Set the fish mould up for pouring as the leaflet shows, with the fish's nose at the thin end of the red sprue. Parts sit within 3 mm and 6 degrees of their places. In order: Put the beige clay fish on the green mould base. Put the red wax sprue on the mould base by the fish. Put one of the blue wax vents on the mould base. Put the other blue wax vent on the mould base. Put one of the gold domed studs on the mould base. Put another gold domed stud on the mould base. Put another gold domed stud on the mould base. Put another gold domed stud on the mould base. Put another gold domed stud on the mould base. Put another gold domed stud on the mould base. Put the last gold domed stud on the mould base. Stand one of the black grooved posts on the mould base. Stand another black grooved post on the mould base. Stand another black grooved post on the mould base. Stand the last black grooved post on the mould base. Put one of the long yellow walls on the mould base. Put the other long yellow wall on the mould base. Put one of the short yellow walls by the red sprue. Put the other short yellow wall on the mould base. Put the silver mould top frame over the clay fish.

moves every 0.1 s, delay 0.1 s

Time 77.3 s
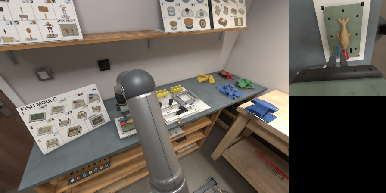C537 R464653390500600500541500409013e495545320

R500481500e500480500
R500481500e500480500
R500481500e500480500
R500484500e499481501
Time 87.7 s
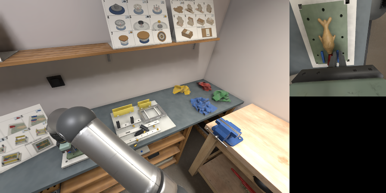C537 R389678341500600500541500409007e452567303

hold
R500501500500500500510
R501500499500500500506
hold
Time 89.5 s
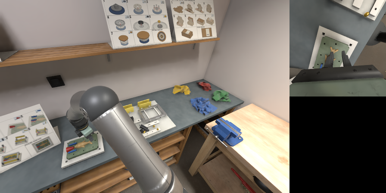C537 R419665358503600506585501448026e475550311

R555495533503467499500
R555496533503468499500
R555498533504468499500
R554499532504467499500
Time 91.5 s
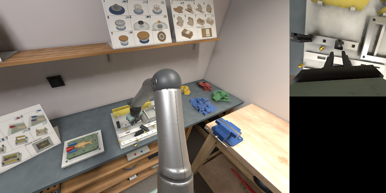C537 R479676394487598516577500563026e517551333

R500492500
R499485499500501500500
R495484497498504499500
R489488494495507497500
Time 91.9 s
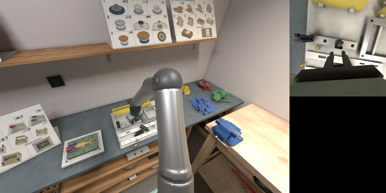C537 R478672393488598516578500562026e517549330

R482500490492511495500e481505502
R478512487490514494500
R480517488491513494500
R484515490494510496500
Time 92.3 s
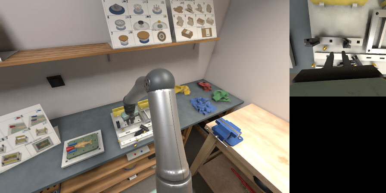C537 R470673389497600504588501547026e507553332

R491509495497505498500
hold
R500500500
R500499500500500500500
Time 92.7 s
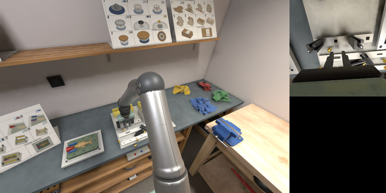C537 R467677387500600500591500541026e504555333

R500500500
R501500500500501500500
R504498499500506500500
R507496497500513500506
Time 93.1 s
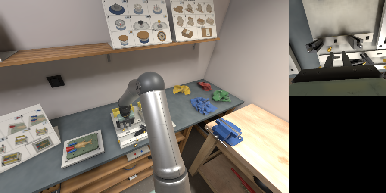C537 R468676386500600500593500537026e504554333

R512494494500522500500
R518493493500529500500
R521493492500534501500
R522493491500537501500
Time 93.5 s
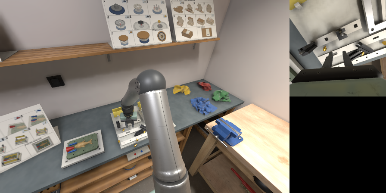C537 R474674384500600500600500503032e504551329

R522494491500538500500
R522495491500538500500
R522496492500536500500
R520496493499532500500
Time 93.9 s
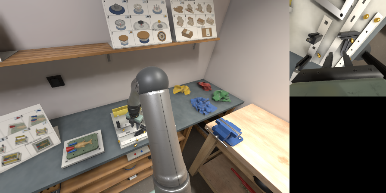C537 R485671380499600501581501442032e505545322

R515497495499525500500
R510499496500517500500
R505500498500508499500
R501500499500502499500
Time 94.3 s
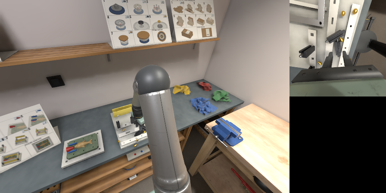C537 R490670378499600500562501422032e505543320

R500500500
hold
R500501500
R500505500
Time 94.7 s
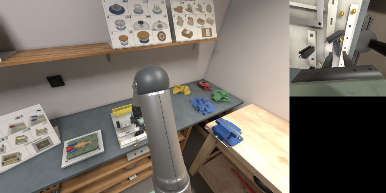C537 R490670378500600500562500422032e504543320

R501511500
R501517500
R500519500500500501500
R500517500
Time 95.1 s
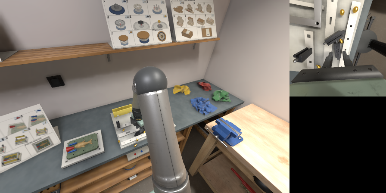C537 R490677378500600500562500422032e503547324

R501514500
R500510500
R499506500
hold
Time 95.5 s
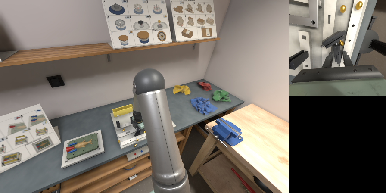C537 R490681378499600500562501422032e503549327

hold
R500500500500500500497
hold
R500500500500500500497
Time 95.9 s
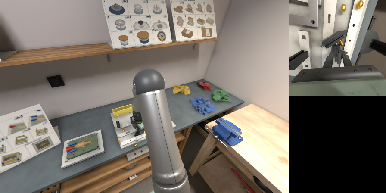C537 R490682378499600500562501422029e503549327

hold
R500500500500500500497
hold
R500500500500500500497
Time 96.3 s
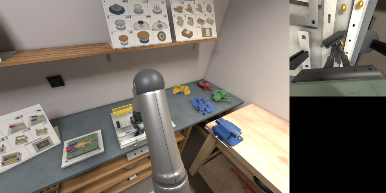C537 R490682378499600500562501422023e503549327

hold
R500500500500500500497
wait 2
R500496500
R500490500
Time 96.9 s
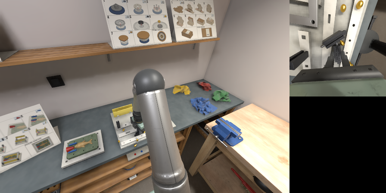C537 R490681378499600500562501422022e503549326

R500483500
R501477500
R504475502
R510476504
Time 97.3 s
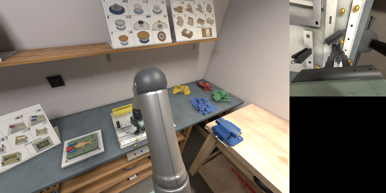C537 R490673378499600500562501422022e505544321

R521483508e515493496
R532491512e518498503
R543499517e520503509
R551505519e522508514
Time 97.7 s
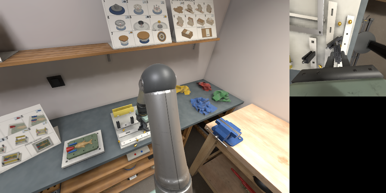C537 R501667382499600500562501422022e512543321

R556508520e524510517
R558510521e526512519
R557512521e527515520
R555515521500501499500e527518520
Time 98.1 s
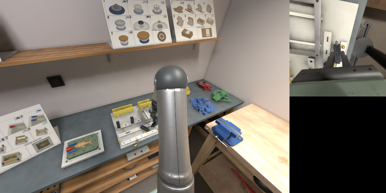C537 R523670390499600500562501422022e521547327

R547517518e524519519
R536518513e519517516
R523516508e512513512
R511512505
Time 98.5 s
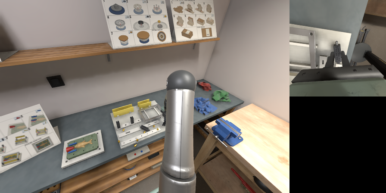C537 R544678398500600500561500421022e531555335

R504508502
R501504501
R500502500
hold
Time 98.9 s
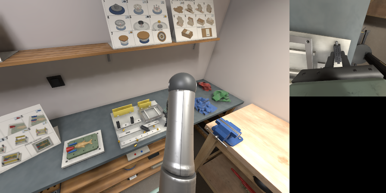C537 R547682399500600500561500421022e533558338

hold
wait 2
R500500500500500500511
hold
hold
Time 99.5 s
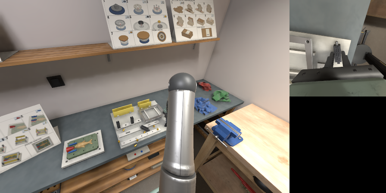C537 R547682399500600500561500421033e533558338

hold
R500499500
R500496500
R500488500
R500479500
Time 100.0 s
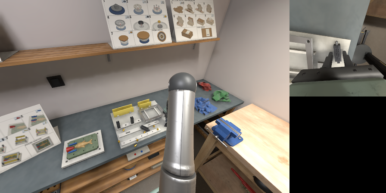C537 R547679399500600500561500421033e533556337

R500476500
R500480500
R500487500
R500494500
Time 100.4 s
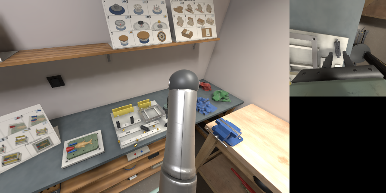C537 R547671399500600500562500421033e532553333

hold
hold
R489499497500498500500
R476497493500497500540
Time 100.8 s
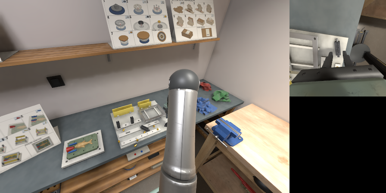C537 R546670399500600500562500421033e532552333

R460496490500496500540
R448496487500494500537
R440497484500492500500
R437499483500492500500
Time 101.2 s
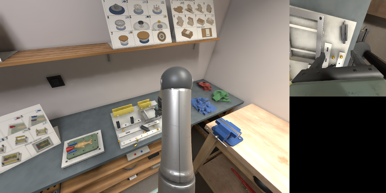C537 R527669394500600500568500427085e524548329

R439502484499493500500
R444503486499493500500
R457503489500495501500
R471503492500497501500
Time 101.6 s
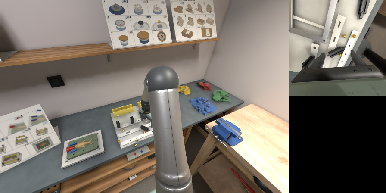C537 R500669387500600500576500435085e511546325

R485502496500498500500
hold
hold
hold
